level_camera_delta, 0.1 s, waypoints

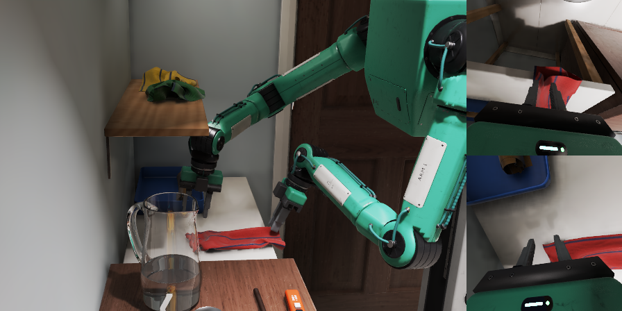R -89 566 1298, -14 99 -1, 99 14 10, 40. L 127 589 1275, -43 90 -4, 10 0 -99, 24. Base. Camera 618, 1 30 96, 100 -2 0

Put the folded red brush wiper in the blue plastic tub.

R499500500 L504502501499502501510 B501500500
